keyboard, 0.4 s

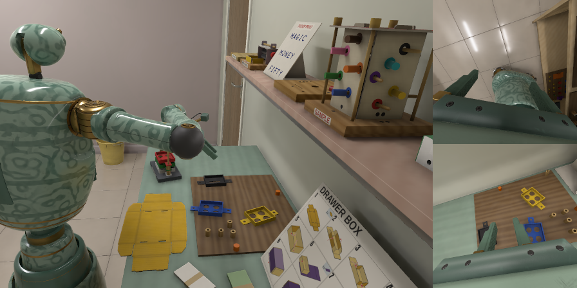R 8 479 1023, 71 71 5, 6 1 -100, 35. L -626 757 1297, 0 100 0, 92 0 -38, 110. Base. Camera 1482, 2 40 92, 100 -4 0

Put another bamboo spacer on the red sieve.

R> d26 f47 s73 e10 x1
